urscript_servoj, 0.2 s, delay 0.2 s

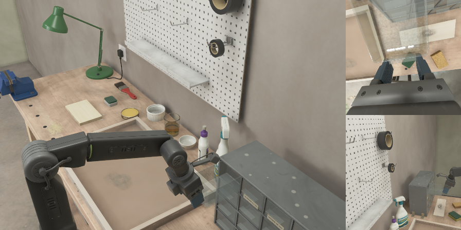R joints -1 -8 113 3 58 -10, 356 -37 263, 31 5 -95, 15 -99 0, 55. Camera -19 -739 1046, 35 77 -54, 91 -42 0
servoj([-0.0097, -0.1436, 1.9648, 0.0545, 1.0040, -0.1675])
rq_move(105)

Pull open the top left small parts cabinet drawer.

servoj([-0.0128, -0.1418, 1.9664, 0.0535, 1.0005, -0.1642])
rq_move(63)
